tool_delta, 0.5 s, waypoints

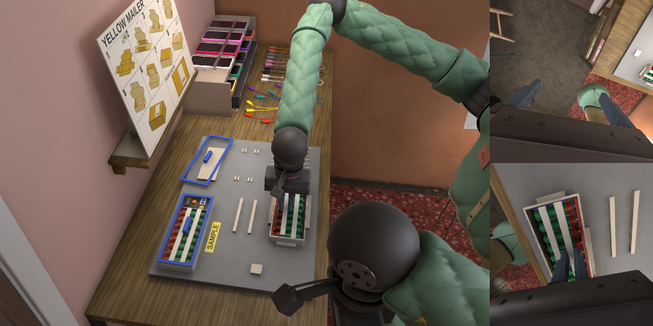R 96 805 724, 1 100 0, -99 0 17, 11. L 121 540 246, 0 100 0, 4 0 100, 110. Camera 865, -1 67 74, 100 2 0

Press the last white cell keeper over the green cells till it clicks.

R500500518500500500497 L500500500500500500500
